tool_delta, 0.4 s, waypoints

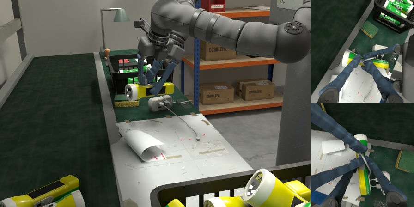R -23 338 1042, -47 83 -31, -55 0 84, 27. L -42 300 1034, -28 87 40, 84 2 54, 10. Camera 456, -1 35 94, 100 3 0

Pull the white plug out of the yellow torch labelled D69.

R495502507499498501473 L513502481499501500490
